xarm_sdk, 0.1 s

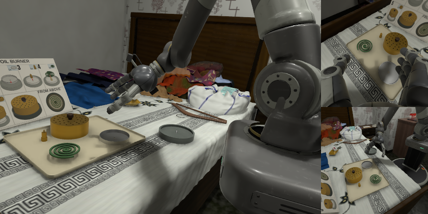R 561 -175 196, 66 34 -67, 47 -88 2, 138, tips 0 -82 176, 30 79 178, 0 79 178, -30 79 178. Base. Camera 181 500 413, 28 -92 -28, -94 -32 12
arm.set_servo_cartesian([561.1, -175.2, 196.1, 178.2, -47.8, 29.4])
arm.set_gripper_position(768)
arm.move_thumb(0.0, -82.1, 176.4)
arm.move_index(30.3, 78.8, 178.1)
arm.move_middle(0.0, 78.8, 178.1)
arm.move_ring(-30.3, 78.8, 178.1)
base.move(0.0, 0.0, 0.0)

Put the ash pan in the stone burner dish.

arm.set_servo_cartesian([581.4, -211.1, 158.0, 175.2, -39.1, 15.9])
arm.set_gripper_position(705)
arm.move_thumb(0.0, -72.1, 178.4)
arm.move_index(30.3, 72.8, 179.1)
arm.move_middle(0.0, 72.8, 179.1)
arm.move_ring(-30.3, 72.8, 179.1)
